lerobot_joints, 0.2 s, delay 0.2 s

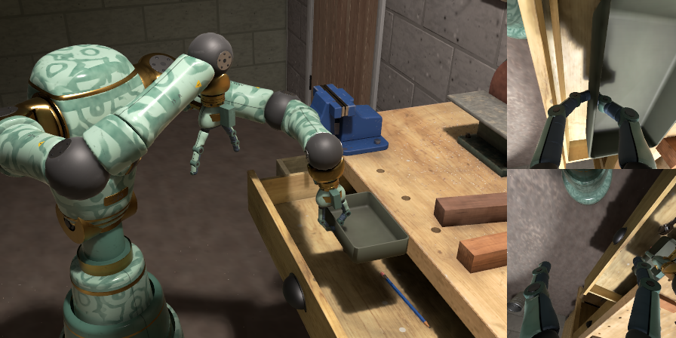R joints 104 12 -66 93 101 -115 -5, 357 23 379, 0 0 -100, 0 100 0, 83, tips 0 -50 96, 0 49 97. L joints 70 47 -63 93 63 -99 -84, 461 230 174, 11 13 -98, 53 83 17, 0, tips 0 4 95, 0 -4 96. Torso joints 346. Camera 960 -560 839, -58 65 -50, 75 66 -2
{"right_j1.pos": 104.0, "right_j2.pos": 11.9, "right_j3.pos": -65.7, "right_j4.pos": 93.1, "right_j5.pos": 100.8, "right_j6.pos": -115.3, "right_j7.pos": -4.6, "right_grip.pos": 100, "right_thumb_x.pos": 0.0, "right_thumb_y.pos": -49.5, "right_thumb_z.pos": 96.4, "right_index_x.pos": 0.0, "right_index_y.pos": 49.0, "right_index_z.pos": 96.9, "left_j1.pos": 70.2, "left_j2.pos": 46.5, "left_j3.pos": -62.8, "left_j4.pos": 92.6, "left_j5.pos": 62.9, "left_j6.pos": -98.9, "left_j7.pos": -83.8, "left_grip.pos": 0, "left_thumb_x.pos": 0.0, "left_thumb_y.pos": 4.1, "left_thumb_z.pos": 94.8, "left_index_x.pos": 0.0, "left_index_y.pos": -3.9, "left_index_z.pos": 95.8, "t1.pos": 346.2}

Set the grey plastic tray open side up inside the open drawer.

{"right_j1.pos": 104.0, "right_j2.pos": 11.9, "right_j3.pos": -65.7, "right_j4.pos": 93.1, "right_j5.pos": 100.8, "right_j6.pos": -115.3, "right_j7.pos": -4.6, "right_grip.pos": 100, "right_thumb_x.pos": 0.0, "right_thumb_y.pos": -49.5, "right_thumb_z.pos": 96.5, "right_index_x.pos": 0.0, "right_index_y.pos": 49.0, "right_index_z.pos": 96.9, "left_j1.pos": 60.7, "left_j2.pos": 43.3, "left_j3.pos": -66.2, "left_j4.pos": 83.7, "left_j5.pos": 56.0, "left_j6.pos": -85.6, "left_j7.pos": -86.1, "left_grip.pos": 0, "left_thumb_x.pos": 0.0, "left_thumb_y.pos": -18.7, "left_thumb_z.pos": 77.0, "left_index_x.pos": 0.0, "left_index_y.pos": 27.9, "left_index_z.pos": 64.1, "t1.pos": 346.3}
